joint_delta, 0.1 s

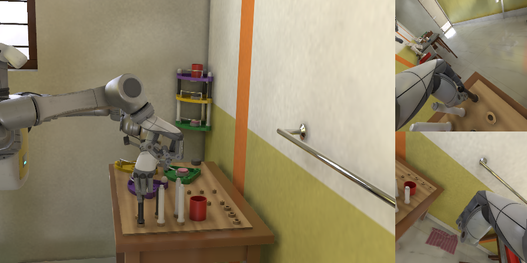R joints 94 109 -79 119 93 -63 34, 551 -500 280, 0 1 -100, 100 0 0, 0, tips 22 48 87, 19 51 134, 6 47 80, -11 43 72. L joints 93 14 -73 89 101 -52 -15, 508 -267 106, 0 -2 -100, 26 97 -2, 3, tips 16 -36 133, 17 -63 135, 7 -47 71, -11 -45 62. Torso joints 555. Base. Camera 364 -1765 663, 20 95 -22, 98 -20 3

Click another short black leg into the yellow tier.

Rt500500500i499501500m500500499r500500500 L505501505500504495502497t503469487i506530485m500499497r500500499 B500500500
